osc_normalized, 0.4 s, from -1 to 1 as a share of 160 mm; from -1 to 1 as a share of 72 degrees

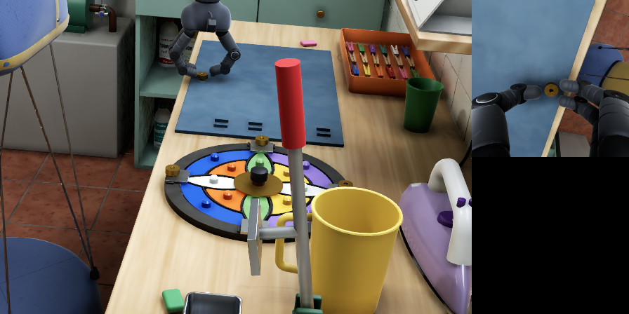R 523 67 861, 0 0 -100, -95 -31 0, 28, tips 0 -26 158, 15 24 160, -15 25 160. Base. Camera 869 -1579 1522, -14 88 -46, 98 19 7

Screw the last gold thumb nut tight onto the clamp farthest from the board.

[-0.001, 0.000, -0.041, 0.000, 0.000, 0.000, 0.63, 0.000, 0.000, 0.000, 0.000, 0.000, 0.000, 0.000, 0.000, 0.000, 0.000, 0.000, 0.000]
